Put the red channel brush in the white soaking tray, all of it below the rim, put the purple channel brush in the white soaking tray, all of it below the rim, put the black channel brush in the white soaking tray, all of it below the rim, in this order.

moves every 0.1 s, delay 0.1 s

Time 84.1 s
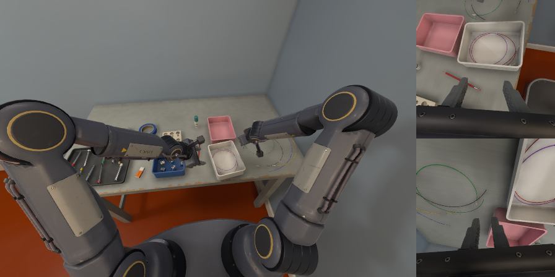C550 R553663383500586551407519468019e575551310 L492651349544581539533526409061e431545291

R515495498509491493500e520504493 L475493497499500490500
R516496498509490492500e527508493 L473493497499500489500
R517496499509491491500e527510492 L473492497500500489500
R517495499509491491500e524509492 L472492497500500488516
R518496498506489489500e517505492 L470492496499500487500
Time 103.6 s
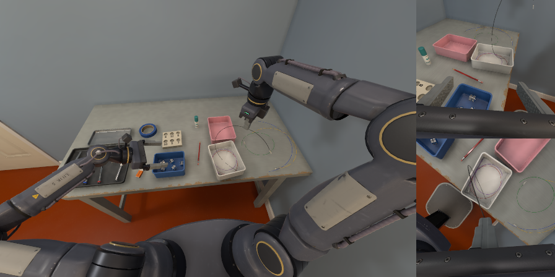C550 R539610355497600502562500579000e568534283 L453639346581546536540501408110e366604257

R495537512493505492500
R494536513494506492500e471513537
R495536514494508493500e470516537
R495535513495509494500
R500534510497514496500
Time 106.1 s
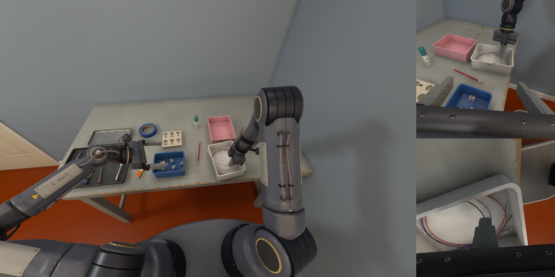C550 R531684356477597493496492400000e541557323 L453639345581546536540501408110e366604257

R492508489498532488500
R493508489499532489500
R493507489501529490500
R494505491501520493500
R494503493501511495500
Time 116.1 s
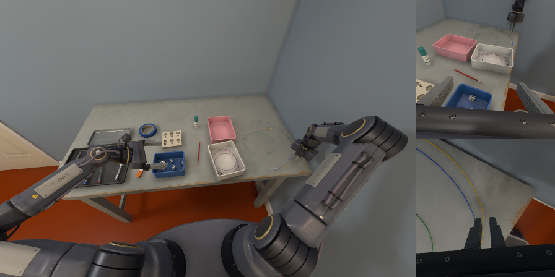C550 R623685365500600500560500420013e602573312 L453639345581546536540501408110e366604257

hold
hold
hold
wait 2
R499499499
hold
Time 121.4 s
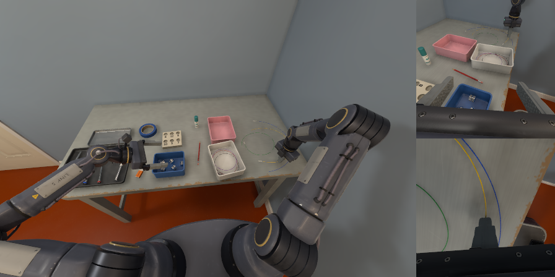C550 R601687365500600500543500410000e591567317 L453639345581546536540501408110e366604257

R479504499500507500500
R486507499500505500500
R492509499
R496508499500501500500
R499505500
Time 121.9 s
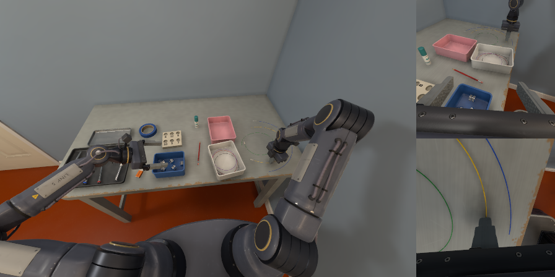C550 R590690365500600499533499406000e585567321 L453639345581546536540501408110e366604257

hold
hold
hold
R500499499501500500530
hold
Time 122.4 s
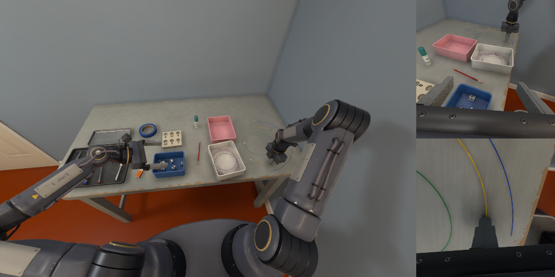C550 R590691365500600500532500405000e585568322 L453639345581546536540501408110e366604257

R500500499500500500500
R500500499
hold
hold
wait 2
R500495499
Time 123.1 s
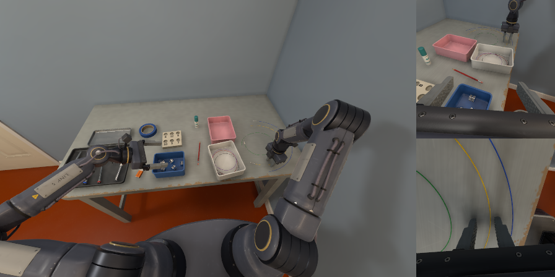C550 R590692365500600500532500405030e585568322 L453639345581546536540501408110e366604257

R500491499
R500485499
R500478500502500500504
R499472500505500499500
R497468500508500497512
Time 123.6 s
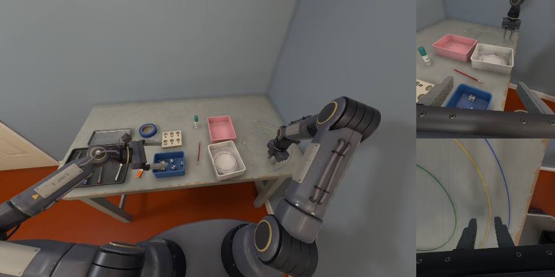C550 R590684365501600502532502405030e584563318 L453639345581546536540501408110e366604257

R496465500513500495500e491470473
R495465501517500494513
R494464501521500492500
R494465502524500491510
R493472501521500494500
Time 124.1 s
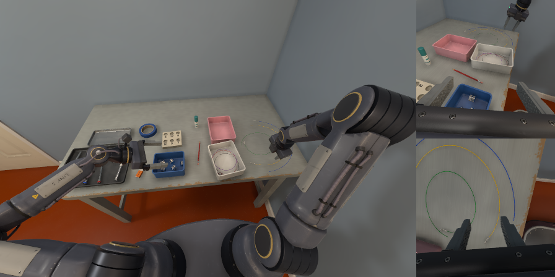C550 R587665366512594533534527410058e577547304 L453639345581546536540501408110e366604257

R493478500516500496500
R495480500514500495506
R496479500514500495500
R496477501515500495500e451498501
R498480500513500495500e458501502
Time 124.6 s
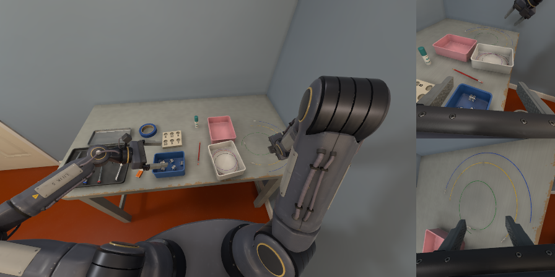C550 R584653366519578559538550422067e554539300 L453639346581546536540501408110e366604257

R499486500509500496500e473502502
R501493499506501497500e486502502
R501497499503500499503e494502502
Re498501501
hold
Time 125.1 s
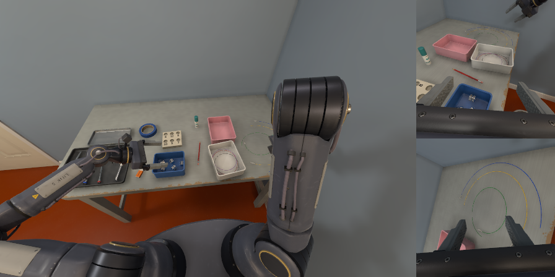C550 R583647367523569569540558429067e541539300 L453639346581546536540501408110e366604257

hold
hold
hold
hold
R501500499
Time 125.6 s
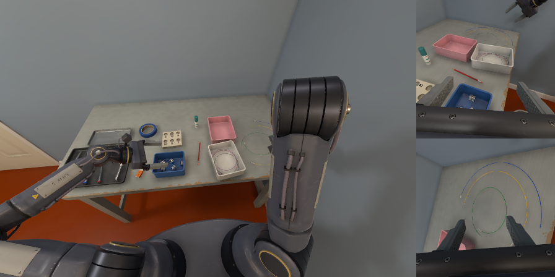C550 R583647367523569569540558429070e541539300 L453639346581546536540501408110e366604257

hold
R501500499
hold
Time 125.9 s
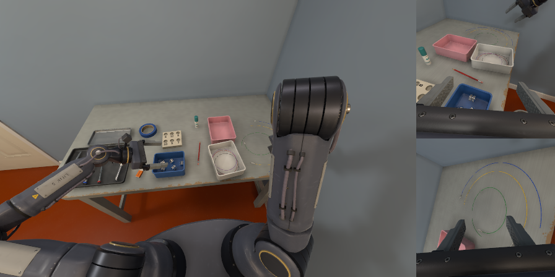C550 R583647367523569569540558429070e541539300 L453639346581546536540501408110e366604257

hold
hold
hold
hold
hold
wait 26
done
